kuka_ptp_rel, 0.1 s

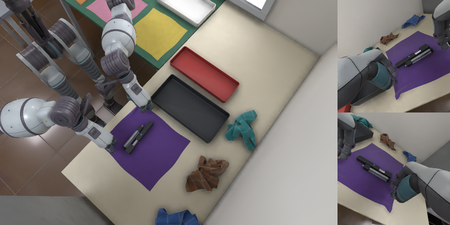R joints 1 32 -28 130 1 -78 41, 442 -153 55, 1 0 -100, 100 0 1, 4, tips 21 45 153, 30 71 155, 6 69 154. L joints 6 25 -38 127 -8 -83 45, 444 57 56, 3 -1 -100, -100 0 -3, 3, tips 21 -46 153, 30 -70 155, 6 -68 154. Torso joints 568. Base. Camera 784 -166 1047, -21 27 -94, 78 63 0

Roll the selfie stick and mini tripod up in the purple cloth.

R: PTP_REL {A1 -0.22, A2 0.02, A3 -0.03, A4 -0.11, A5 -0.17, A6 0.29, A7 0.07}
R: GRIP(10.3)
R: SET_thumb({thumb_x -0.1, thumb_y -2.6, thumb_z -0.3})
R: SET_index({index_x 0.2, index_y 2.1, index_z -0.2})
R: SET_middle({middle_x 0.0, middle_y 2.3, middle_z 0.3})
L: PTP_REL {A1 -0.15, A2 0.09, A3 0.02, A4 -0.12, A5 -0.05, A6 0.30, A7 0.06}
L: GRIP(8.4)
L: SET_thumb({thumb_x -0.1, thumb_y 2.2, thumb_z -0.3})
L: SET_index({index_x 0.0, index_y -2.0, index_z -0.2})
L: SET_middle({middle_x 0.0, middle_y -3.3, middle_z -0.4})
